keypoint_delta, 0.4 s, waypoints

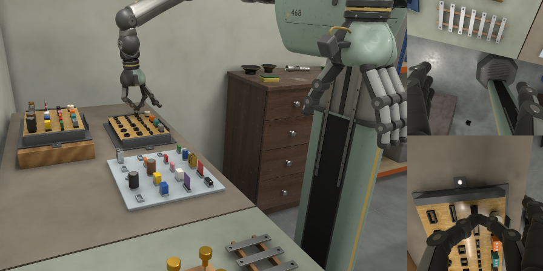R -244 372 1216, 6 100 3, 91 -7 42, 0, tips 0 -4 143, 23 78 145, 0 7 146, -23 86 142. L 228 161 492, 1 100 -1, -55 1 84, 126, tips 0 76 145, 23 -74 147, 0 -74 147, -23 -74 147. Base. Camera 433, 1 37 93, 100 -3 0

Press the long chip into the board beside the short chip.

R501493499t500509494i500505498m500478486r500506495 L500500500 B500500500
